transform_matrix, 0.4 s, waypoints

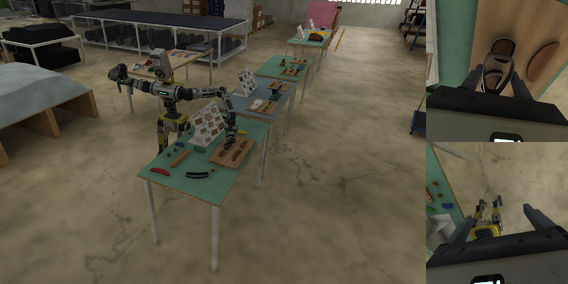R 347 -206 451, 0 0 -100, 0 -100 0, 110. L 103 656 88, 0 0 -100, 0 100 0, 61. Base. Camera 1990 1260 1313, -78 -32 -54, -39 92 1
right matrix: 1.000 0.000 0.002 0.347 0.000 -1.000 0.000 -0.206 0.002 0.000 -1.000 0.451; gripper: 0.110
left matrix: -1.000 -0.002 0.000 0.103 -0.002 1.000 -0.003 0.656 0.000 -0.003 -1.000 0.088; gripper: 0.061
base: 0.000 0.000 0.000

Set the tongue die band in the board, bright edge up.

right matrix: 1.000 0.000 0.000 0.347 0.000 -1.000 0.001 -0.206 0.000 -0.001 -1.000 0.451
left matrix: -1.000 -0.002 -0.002 0.104 -0.002 1.000 -0.003 0.655 0.002 -0.003 -1.000 0.089; gripper: 0.052
base: 0.102 -0.002 -0.047
